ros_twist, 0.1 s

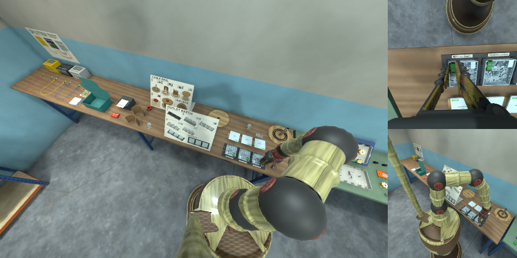R 326 -332 896, 0 -1 -100, 31 95 -1, 16. Base. Camera 42 189 1880, 50 2 -87, 3 -100 0

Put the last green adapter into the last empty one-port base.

twist: {linear: {x: -0.001, y: 0.005, z: -0.013}, angular: {x: 0.00, y: 0.00, z: 0.00}}
gripper: {position: 0.010}
cmd_vel: {linear: {x: 0.000, y: 0.000}, angular: {z: 0.00}}
